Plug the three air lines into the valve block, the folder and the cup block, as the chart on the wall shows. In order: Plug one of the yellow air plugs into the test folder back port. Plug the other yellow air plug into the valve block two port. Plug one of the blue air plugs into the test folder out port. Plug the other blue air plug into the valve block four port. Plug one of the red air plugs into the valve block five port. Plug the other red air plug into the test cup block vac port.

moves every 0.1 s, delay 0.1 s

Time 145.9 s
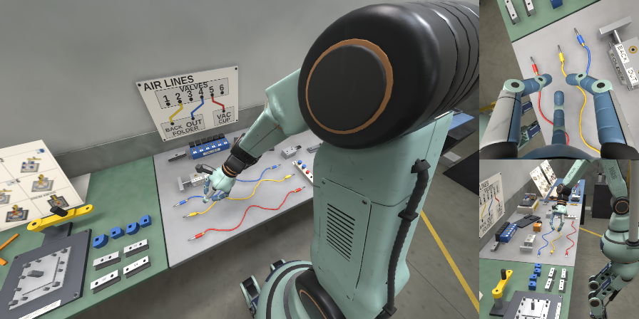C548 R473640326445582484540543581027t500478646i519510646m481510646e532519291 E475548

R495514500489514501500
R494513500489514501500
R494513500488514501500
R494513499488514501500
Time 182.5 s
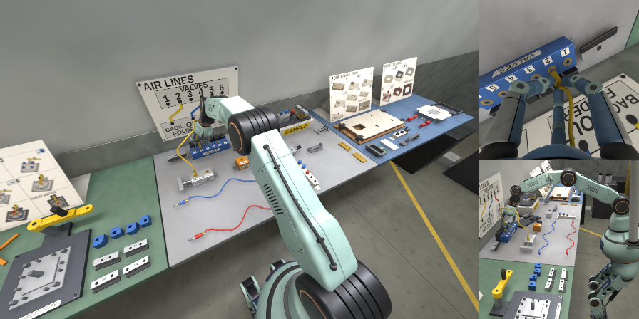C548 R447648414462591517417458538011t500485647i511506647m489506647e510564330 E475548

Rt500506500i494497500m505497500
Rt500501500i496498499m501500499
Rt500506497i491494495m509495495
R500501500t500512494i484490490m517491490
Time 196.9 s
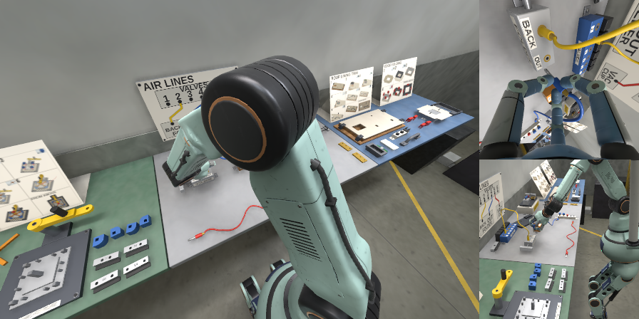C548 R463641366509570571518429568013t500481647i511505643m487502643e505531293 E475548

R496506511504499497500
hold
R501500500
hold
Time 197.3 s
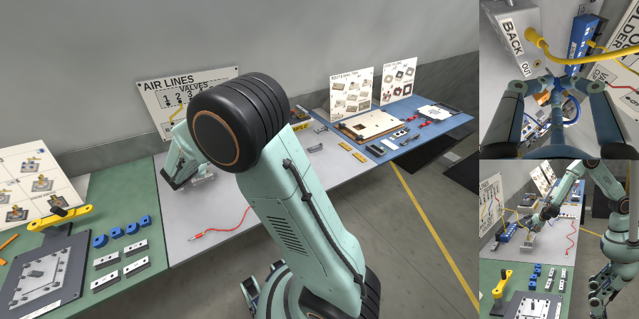C548 R462643370510566574514425565013t500481647i510505643m486502643e502533294 E475548

hold
hold
hold
hold
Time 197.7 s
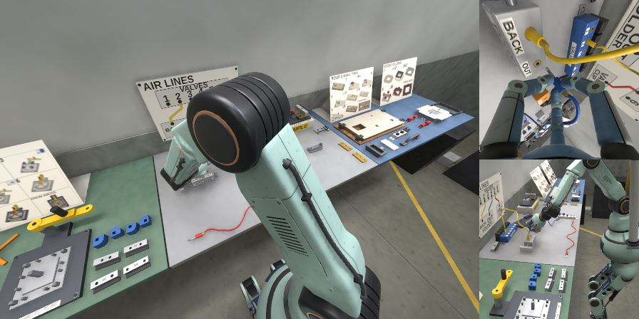C548 R462643370510566574514425565013t500481647i510505643m486502643e502533294 E475548

hold
hold
hold
hold
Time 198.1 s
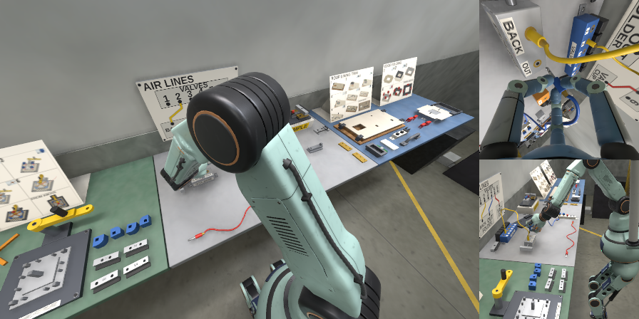C548 R462643370510566574514425565013t500481647i510505643m486501643e502533294 E475548

hold
hold
hold
hold
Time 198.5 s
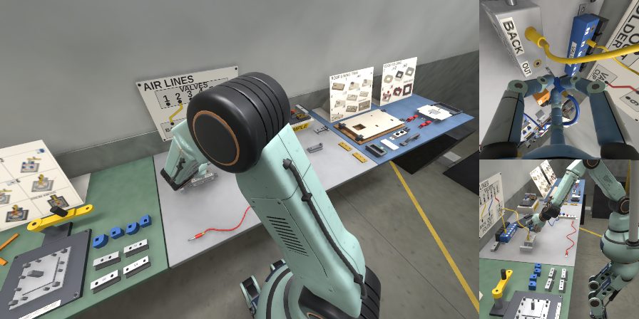C548 R462643370510566574514425565013t500481647i510506643m486501643e502533294 E475548

hold
hold
hold
hold
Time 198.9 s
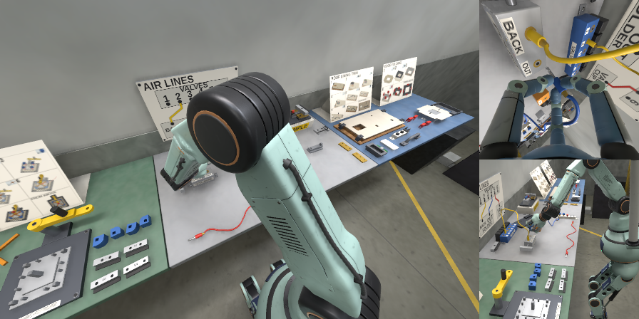C548 R462643370510566574514425565013t500481647i510506643m486501643e502533294 E475548

hold
hold
hold
hold
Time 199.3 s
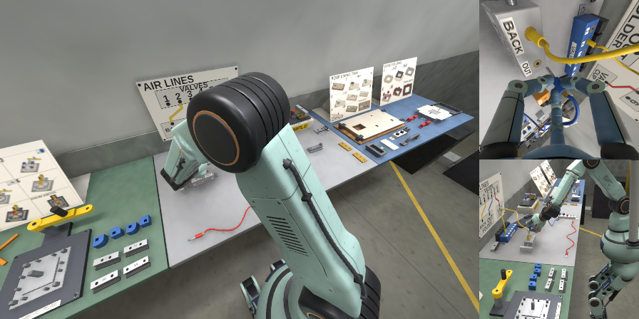C548 R462643370510566574514425565013t500481647i510506643m486501643e502533294 E475548

hold
hold
hold
hold
hold
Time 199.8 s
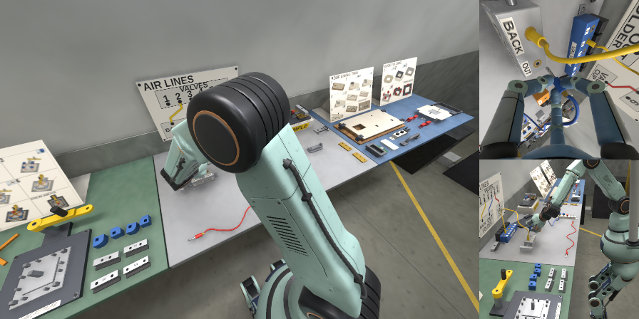C548 R462643370510566574514425565013t500481647i510506643m486501643e502533294 E475548

hold
hold
hold
hold
hold
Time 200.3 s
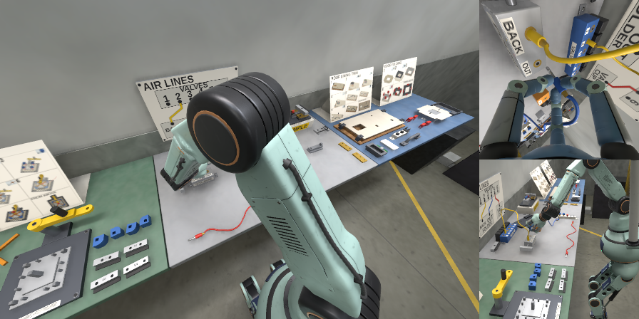C548 R462643370510566574514425565013t500481647i510506643m486501643e502533294 E475548

hold
hold
hold
hold
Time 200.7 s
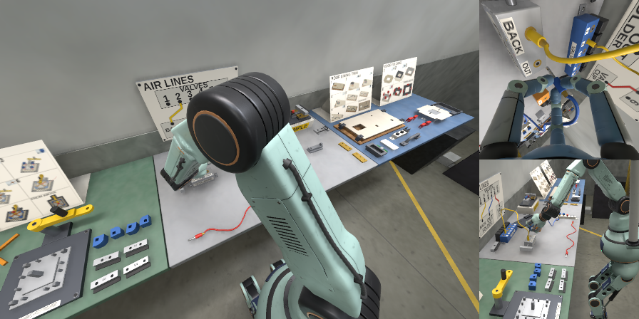C548 R462643370510566574514425565013t500481647i510506643m486501643e502533294 E475548

hold
hold
hold
hold
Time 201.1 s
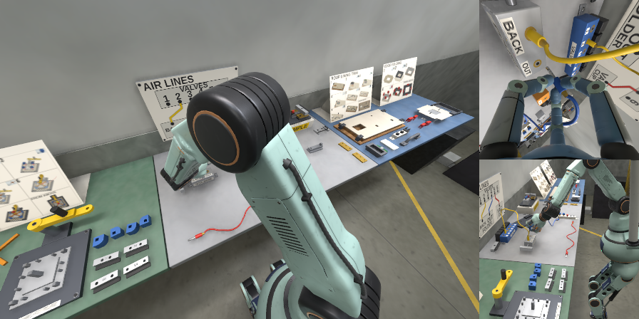C548 R462643370510566574514425565013t500481647i510506643m486501643e502533294 E475548

hold
hold
hold
hold
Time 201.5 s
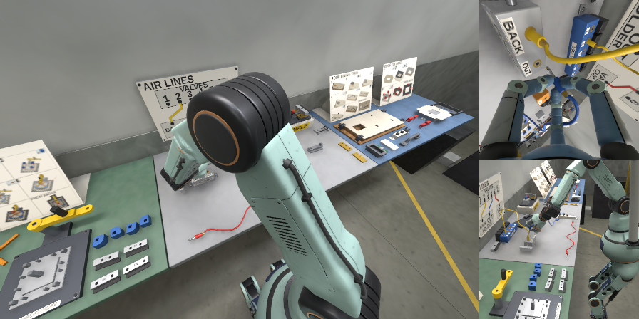C548 R462643370510566574514425565013t500481647i510506643m486501643e502533294 E475548

hold
hold
hold
hold
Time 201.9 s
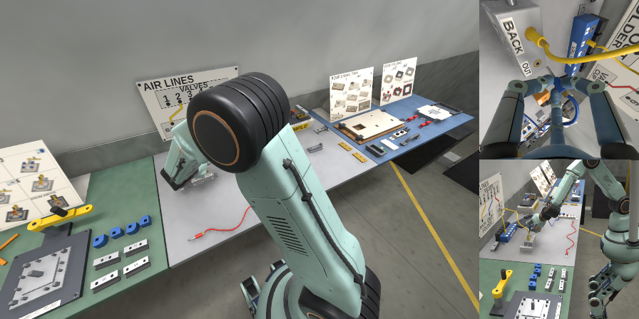C548 R462643370510566574514425565013t500481647i510506643m486501643e502533294 E475548

hold
hold
hold
hold
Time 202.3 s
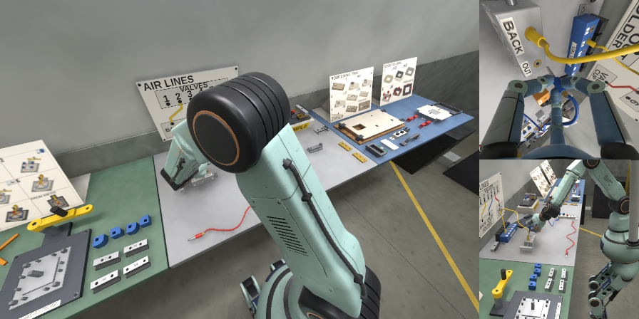C548 R462643370510566574514425565013t500481647i510506643m486501643e502533294 E475548

hold
hold
hold
hold
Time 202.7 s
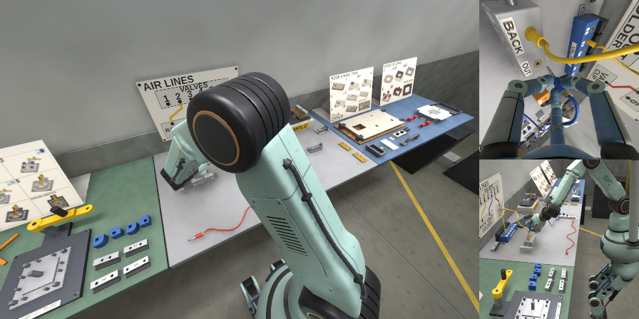C548 R462643370510566574514425565013t500481647i510506643m486501643e502533294 E475548

hold
hold
hold
hold
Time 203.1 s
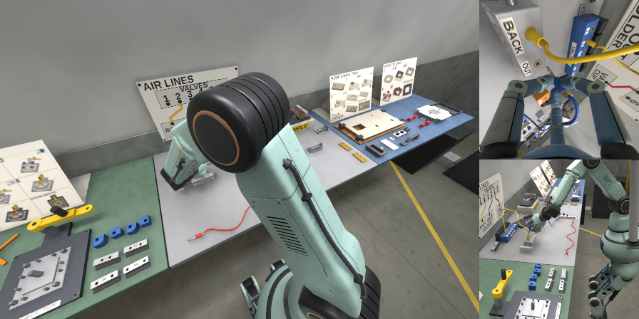C548 R462643370510566574514425565013t500481647i510506643m487501642e502533294 E475548

hold
hold
hold
hold
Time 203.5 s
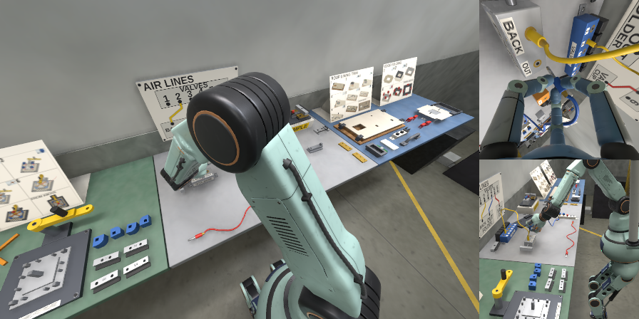C548 R462643370510566574514425565013t500481647i510506643m487501642e502533294 E475548

hold
hold
hold
hold
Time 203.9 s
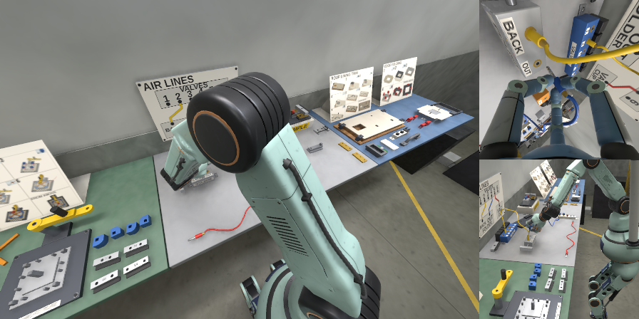C548 R462643370510566574514425565013t500481647i510506643m487501642e502533294 E475548

R499501500498500494500
R498501500497500489500
R497501500496500488500
R498501500496500488500
